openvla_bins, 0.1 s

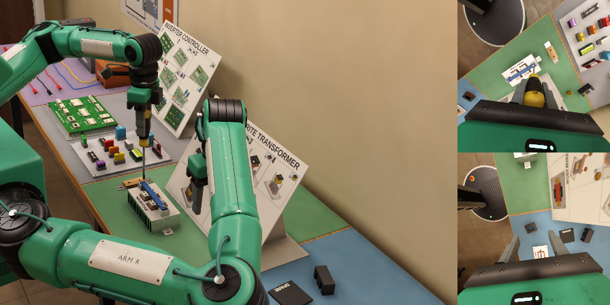R -34 105 1230, -12 82 56, 85 -21 48, 62. L -216 -62 1515, -6 87 48, 22 -46 86, 32. Camera 922, 6 -87 -49

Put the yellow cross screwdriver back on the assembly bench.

128 113 122 135 124 131 143 128 123 125 128 117 126 0
